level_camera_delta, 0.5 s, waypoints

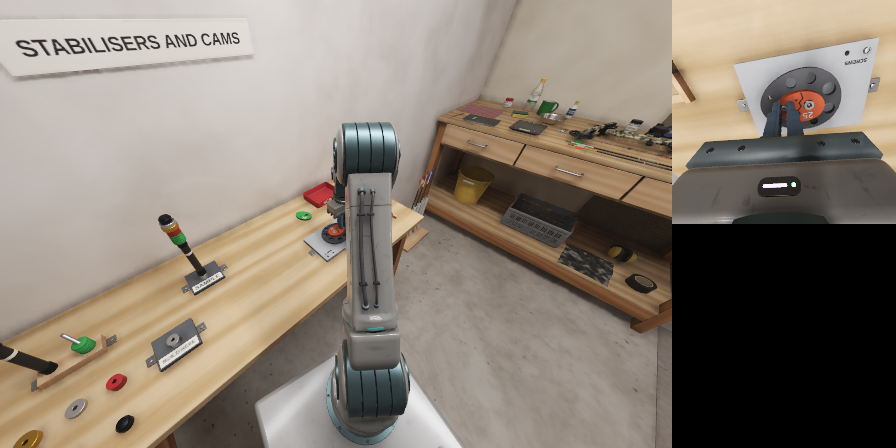R 24 590 633, 0 100 -1, -78 -1 -62, 7. Base. Camera 644, 0 68 73, 100 0 0

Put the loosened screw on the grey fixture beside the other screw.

R500499500501368501493 B500500500
